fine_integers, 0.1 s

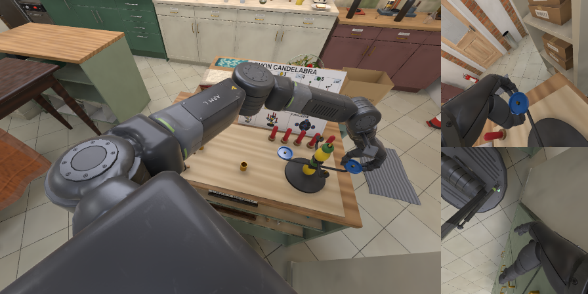R 39 -296 734, -86 -17 -48, 50 -9 -86, 96, tips 15 -12 123, 24 105 124, 6 106 125, -10 40 66, -21 39 60. L 572 -83 971, 1 0 -100, -50 87 0, 49, tips 15 -14 124, 24 -79 126, 6 -78 125, -10 -43 56, -22 -42 51. Base. Head 44 53. Camera 45 50 1458, 43 42 -80, 69 -72 0
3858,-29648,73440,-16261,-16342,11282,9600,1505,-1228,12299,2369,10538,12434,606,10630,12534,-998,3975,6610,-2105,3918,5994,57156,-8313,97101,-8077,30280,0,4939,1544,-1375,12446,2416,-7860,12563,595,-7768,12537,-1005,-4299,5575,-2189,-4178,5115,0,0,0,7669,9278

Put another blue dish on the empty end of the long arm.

3864,-29665,73436,-16279,-16343,11291,9600,1492,-1200,12307,2312,10562,12425,593,10631,12533,-1004,3981,6592,-2160,3934,6051,57170,-8258,97126,-8079,30269,4,5081,1553,-1316,12442,2409,-7947,12562,599,-7846,12535,-1037,-4244,5592,-2125,-4098,5177,-3,0,0,7661,9275
